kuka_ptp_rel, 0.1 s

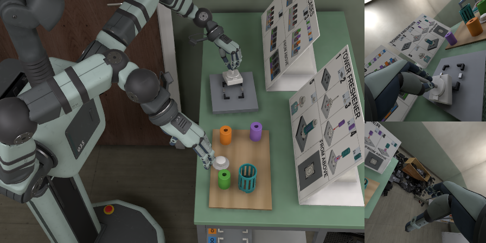R joints 162 7 58 90 69 -34 -6, 472 -58 1288, 0 0 -100, 99 -15 0, 81, tips 13 -10 103, 18 89 104, 3 90 105, -11 90 102. L joints 147 63 -56 81 -63 -22 -55, 378 554 944, 26 -22 -94, -93 21 -31, 2, tips 13 -31 104, 18 -45 105, 4 -46 106, -11 -41 102. Torso joints 763. Base. Camera 733 -627 2165, -28 57 -78, 93 36 -7

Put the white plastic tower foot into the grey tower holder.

L: PTP_REL {A1 0.45, A2 -0.63, A3 -0.68, A4 0.43, A5 -0.36, A6 0.09, A7 0.31}
L: GRIP(0.0)
